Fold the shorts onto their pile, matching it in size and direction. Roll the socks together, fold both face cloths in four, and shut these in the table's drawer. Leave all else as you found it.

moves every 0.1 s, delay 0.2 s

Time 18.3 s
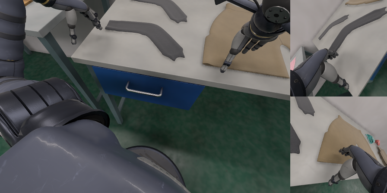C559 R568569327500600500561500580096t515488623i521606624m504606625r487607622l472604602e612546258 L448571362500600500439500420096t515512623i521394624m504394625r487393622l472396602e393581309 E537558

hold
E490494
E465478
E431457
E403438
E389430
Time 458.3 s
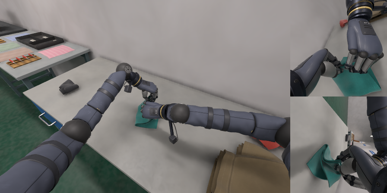C542 R507625358500571571400498502006t515535625i521557626m504556626r487558622l472559609e606579298 L510620372510599500401510497000t515464625i519448626m505450627r487453622l472451609e444594308 E500542

Rt500511497i500493498m500496498r500493500l500494500
Rt501517495i499491497m500495497
Rt501524493i498489496m501494497
Rt501524492m501494497
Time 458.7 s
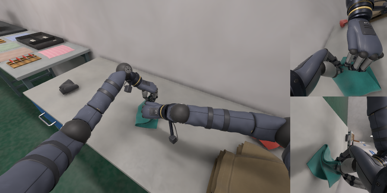C542 R507625358500571571400498502003t515534626i522553626m504551627r487551622l472552609e606579298 L510620372510599500401510497000t515464625i519448626m505450627r487453622l472451609e444594308 E500542

Ri499489496 Li501513495m500508495
L500499500t501487495i501505498m499501497r499494501l499494501
Lt500502498i501490500m499487500r499485501l498487501
Lt499514499i499482500m500483499r499478500l499480501
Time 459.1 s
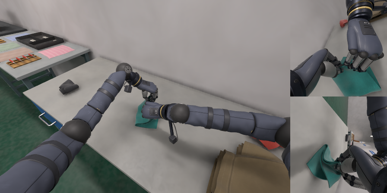C542 R507625358500571571400498502002t515535626i521553626m504551626r487548622l472549609e606579298 L510620372510599500401510497000t516464625i521448626m505450627r487453622l472451609e444594308 E500542

Lt499516500i500481500m500481499r500483500l501481499
Lt499513500i500487499r501491499
Lt500505500i500495499m500494499r501495499l501494499
Lt500501500
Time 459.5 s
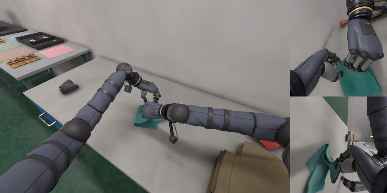C542 R507625358500571571400498502002t515535626i521553626m504551626r487547622l472549609e606579298 L510619372510599500401510497031t515476624i521430626m504431626r487431622l472429610e444594308 E500542

hold
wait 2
L500499501
L500498502
L499495503
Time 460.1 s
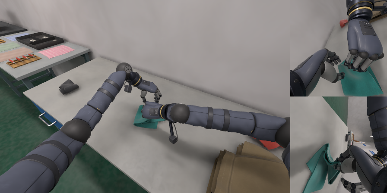C542 R507625358500571571400498502002t515535626i521553626m504551626r487547622l472549609e606579298 L510619372510599500401510497037t515479624i521427625m504427625r487427621l472425609e444594308 E500542

L498493504
L497491505
L497489506
L497489506
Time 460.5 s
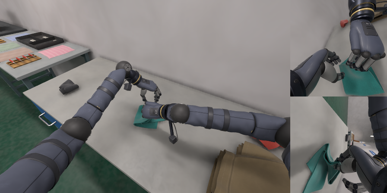C542 R507625358500571571400498502002t515535626i521553626m504551626r487547622l472549609e606579298 L509618373510599500401510497037t515479624i521427625m504427625r487427621l472425609e444592309 E500542

L497491505
L498495503
hold
hold
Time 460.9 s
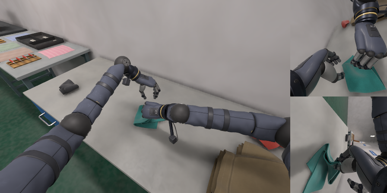C542 R507625358500571571400498502002t515535626i521553626m504551626r487547622l472549609e606579298 L508613376510599500401510497037t515479624i521427625m504427625r487427621l472425609e445588311 E500542

hold
R506500500 L500498500500499501500
R513500500e510494494 L498496500500498502500
R519499499e515491491 L495493500500497503500
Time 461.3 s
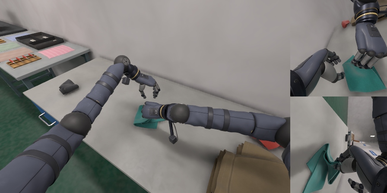C542 R508625358500571571400498502002t515535626i521553626m504551626r487547622l472549609e606579298 L508613376510599500401510496037t515479624i521427625m504427625r487427621l472425609e445588311 E500542

R524499499e518491488 L492491500500495504500
R526498499e519491486 L489490500500495505500
R526497499e519490485 L487491499500495505500
R526497498e518489485 L484491499500494504500
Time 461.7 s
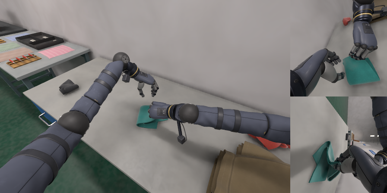C542 R515625358500571571400498502002t515535626i521553626m504551626r487547622l472549609e612576294 L505610376506600501401506492037t515479624i521427625m504427625r487427621l472425609e443587311 E500542

R525496497e517488485 L480491498499493502500
R522495498e515488486 L477491498499493501500
R519494498e511488489 L474493498500493500500
R512493499e507488494 L474494498500493500500
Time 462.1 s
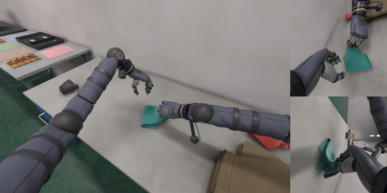C542 R528623357500571571400497502002t515535626i521553626m504551626r487547622l472549609e620571288 L497606376500600500402500481037t515479624i521427625m504427625r487427621l472425609e438587311 E500542

R504492499498500499500e502489500 L474496497500493500500
R495490499497501498500 L474497497500493500500
R489488499496501497500 L473498497500493500500
R484487499496500497500 L473499497500493500500
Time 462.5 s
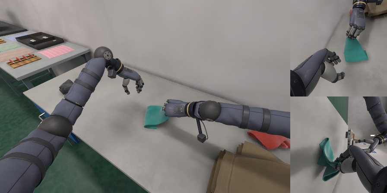C542 R532620356500572570400498502002t515535626i521553626m504551626r487547622l472549609e623566285 L485603375500600501405500470037t515479624i521427625m504427625r487427621l472425609e429590309 E500542

R481487498496500498500 L474499497500492500500
R480489498496500498500 L474498497499492500500
R480492498496500498500 L474499497499493500500
R480494499496500497500 L474499497500493500500
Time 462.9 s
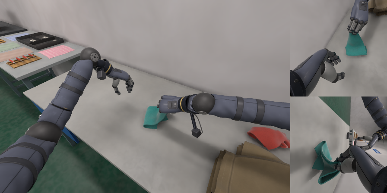C542 R525615355503576565400502503002t515535626i521553626m504551626r487547622l472549609e619563290 L474603373500600501409500459037t515479624i521427625m504427625r487427621l472425609e421592305 E500542

R480497498496500497500 L474500497500494500500
R480499498496501497500 L473501497500494500500
R480500499497501497500e480495516 L474501497500494500500
R478500499497500497500e479494516 L474502497500495500500
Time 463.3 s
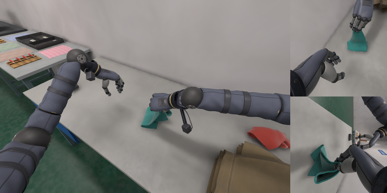C542 R518613354506579561400506502002t515535626i521552626m504551626r487547622l472549609e612560298 L463602372500600501413500451037t515479624i521427625m504427625r487427621l472425609e413594301 E500542

R477500498497500496500 L474501497500495500500
R477500498497500496500 L474502497499494501500
R476500499497501497500 L474501497500494500500
R475503498496501496500 L475502496500494500500
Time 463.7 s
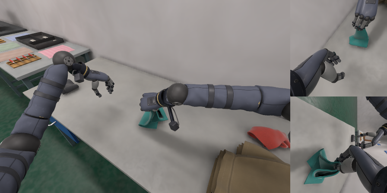C542 R508613354511582557401512503002t515535626i521552626m504551626r487547622l472549609e602558305 L451603371500600501417501444037t515479624i521427625m504427625r487427621l472425609e406595296 E500542

R474505498496500495500 L476503496500494500500
R474508499497501495500 L477503497500495500500
R476511499497501496500 L479504496500496500500
R478514499497501496500 L482503496500496500500
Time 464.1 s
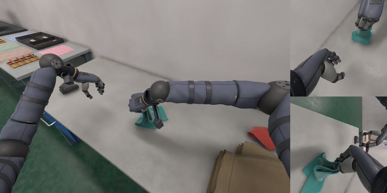C542 R496615353518584551402519503002t516535626i521552626m504551626r487547622l472549609e589558312 L439604369500600501424501435037t515479624i521427625m504427625r487427621l472425609e400596291 E500542

R478515499498500496500e472503507 L484503497500496500500
R479516499498500496500e471504506 L484503497500496500500
R480517499497501496500e470506505 L484503497500496500500
R481519499497501496500e473508503 L485503497499497500500
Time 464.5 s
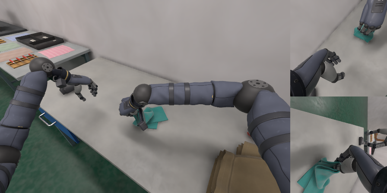C542 R487621353523585548403525503002t516535626i521552626m504551626r487547622l472549609e576560316 L432606368500600501427501431037t515479624i521427625m504427625r487427621l472425609e396597287 E500542

R482519499498501496500e473508502 L486501498500497500500
R484521499498501496500 L488502498500497501500
R486521499498500496500 L490502498
R490517500499500497500 L492501499500499500500
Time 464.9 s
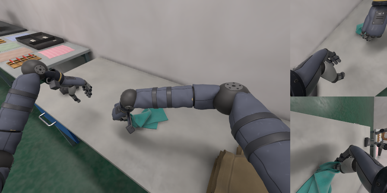C542 R479629352530585543405531503002t516535626i521552626m504551626r487547622l472549609e563563317 L425607367500600501431501427037t515479624i521427625m504427625r487427621l472425609e393597283 E500542

R493512500 L495501499500499500500
R497505500500500500500 L498500499500499500500
hold
hold
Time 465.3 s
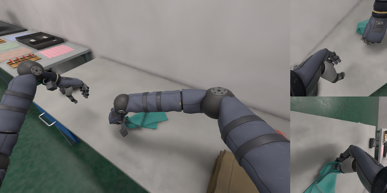C542 R474637352534584542407536503002t516535626i521552626m504551626r487547622l472549609e555567317 L421608366500600500433500426037t515479624i521427625m504427625r487427621l472425609e391597282 E500542

hold
R500500500
hold
R500501499
R497505497499500499500
R495509494
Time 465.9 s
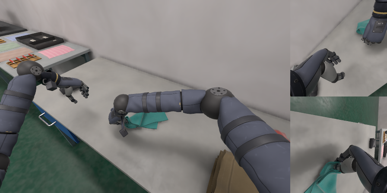C542 R474637352534585542407536503002t516535626i521552626m504551626r487547622l472549609e555567317 L421608366500600500433500426037t515479624i521427625m504427625r487427621l472425609e391597282 E500542

R494509494
R495507495
hold
R500501499
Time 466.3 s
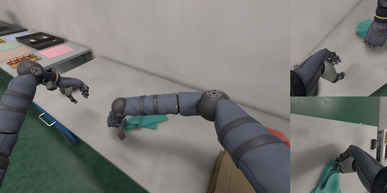C542 R472640350534585541407536503002t516535626i521552626m504551626r487547622l472549609e553569316 L421608366500600500433500426037t515479624i521427625m504427625r487427621l472425609e391597282 E500542

hold
hold
R500499499499501500500t501520493i499491497m500496498r500502500l500502500
R499499498t500509496i500501499m500505499r500508500l497509501
R498497498t500495498i500508499m500513500r499518500l499516501
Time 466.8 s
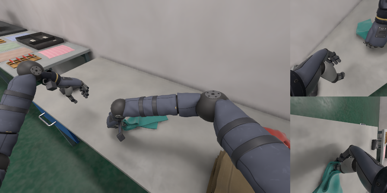C542 R471641349534585541407536503002t516535626i521552626m504551626r487547622l472549609e552570316 L421608366500600500433500426037t515479624i521427625m504427625r487427621l472425609e391597282 E500542

R498495497t500491498i500512499m500516500r500515500l500517500
R497493496t500489499i500516498m500513500r501509499l501510499
R497490495m500506499r501507500l501507499
R498484495t500498500i500505500
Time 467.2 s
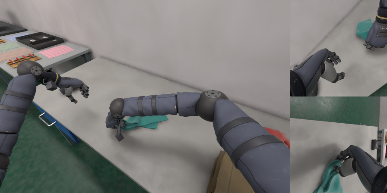C542 R471640348535585540407536503019t515529624i521561625m504565626r487563622l471566610e552569316 L421608366500600500433500426037t515479624i521427625m504427625r487427621l472425609e391597282 E500542

R500481495
R501487497
hold
hold
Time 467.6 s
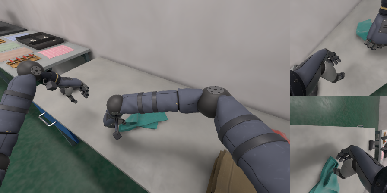C542 R470633346534585540407536503029t515525624i521569625m504568625r488569622l472571609e552566317 L421608366500600500433500426037t515479624i521427625m504427625r487427621l472425609e391597282 E500542

hold
R500499500500500501500t500499500i500501500m500501500r500501500l500501500
R501496499500502503500e505496501
R504492499499504506500
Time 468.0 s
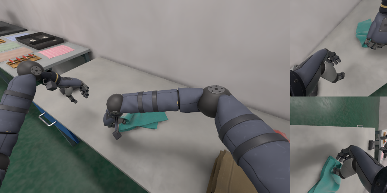C542 R470633346535585540407536503029t515525624i521569625m504568625r488569622l472571609e552565317 L421608366500600500433500426037t515479624i521427625m504427625r487427621l472425609e391597282 E500542

R507488500498506509500 L501500499500499500500
R510485501498507512500 L501500498
R514485501498508513500 L502501497500499500500
R516485502497509513500 L502501498500499500500
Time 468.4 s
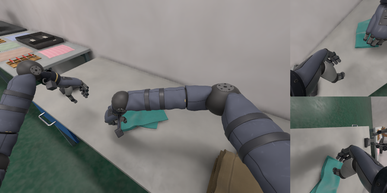C542 R472628346527589536404526509030t515524624i521570625m504569625r488570622l472572609e558564317 L421607366500600500434500425037t515479624i521427625m504427625r487427621l472425609e391597282 E500542

R518487502497509513500 L503501498500499500500
R519489503498508513500 L503501497
R520491503498508513500 L504502497500499500500
R521494503497509512500 L504502497
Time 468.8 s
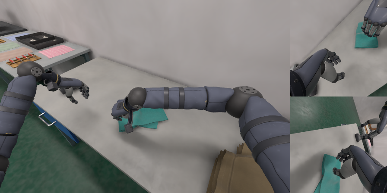C542 R479622346513594530403506522030t515524624i521570625m504569625r488570622l472572609e572565316 L422608365500600500435500424037t515479624i521427625m504427625r487427621l472425609e391597281 E500542

R523496504496510509500 L505502497500498500500
R524498504495512507500e525502490 L506502497499496500500
R527498505495514504500 L509503495499496500500
R531498507494514502500 L512504493500496500500
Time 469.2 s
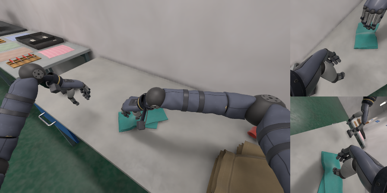C542 R488620348501597524407492536030t515524624i521570625m504569625r488570622l472572609e586569311 L424609364500600500437500422037t515479624i521427625m504427625r487427621l472425609e391599280 E500542

R535498508494514502500 L515504492500495500500
R537499509494514502500 L517504491500495500500
R538499509494513501500 L518504491500495500500
R538499510494513501500 L519505491500495500500
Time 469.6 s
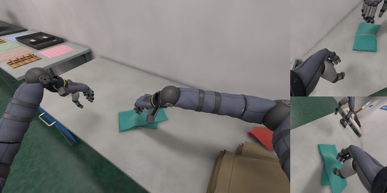C542 R502619351501599516418492556030t515524624i521570625m504569625r488570622l472572609e597570306 L430611361500600500443500418037t515479624i521427625m504427625r487427621l472425609e392601278 E500542

R538499511494513501500 L519506491500496500500
R538500511495513501500e520495486 L518506491500496500500
R538500510495513502500e519493486 L518506491500496500500
R538499510495513502500 L518506491500495500500
